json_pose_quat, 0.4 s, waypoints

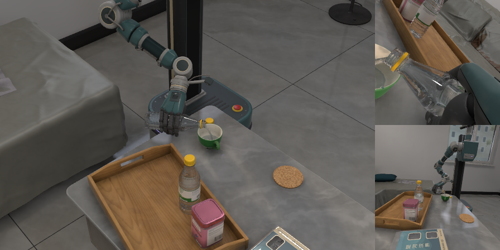R 273 -375 49, 19 -23 -95, 51 -81 30, 22, tips 16 26 122, 21 65 124, 4 61 123, -12 64 122, -27 87 110. Camera 1288 -1238 1249, -56 50 -66, 67 74 0
{"arm": {"position": [0.273, -0.375, 0.049], "rotation": [0.141, 0.948, 0.278, 0.060], "gripper": 0.022, "thumb": [0.016, 0.026, 0.122], "index": [0.021, 0.065, 0.124], "middle": [0.004, 0.061, 0.123], "ring": [-0.012, 0.064, 0.122], "little": [-0.027, 0.087, 0.110]}}

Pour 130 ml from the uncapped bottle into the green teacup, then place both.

{"arm": {"position": [0.272, -0.375, 0.051], "rotation": [0.142, 0.948, 0.280, 0.045], "gripper": 0.008, "thumb": [0.017, 0.040, 0.119], "index": [0.021, 0.056, 0.122], "ring": [-0.012, 0.060, 0.121], "little": [-0.027, 0.086, 0.110]}}
